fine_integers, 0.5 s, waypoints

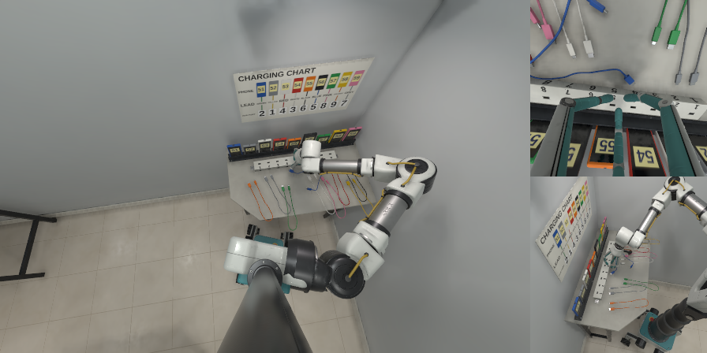R 542 -69 75, 24 12 -96, 2 99 13, 23, tips 0 -18 200, 16 9 200, -15 9 200. Base. Camera 35 4 1099, 35 7 -93, 20 -98 0
54153,-6931,7457,471,28996,1830,2324,0,-1819,19965,1561,904,19971,-1544,892,19970,0,0,0

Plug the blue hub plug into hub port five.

51340,-5856,6168,-8379,28910,1843,2349,0,-1826,19962,1558,870,20000,-1547,864,19964,-11,11,-1
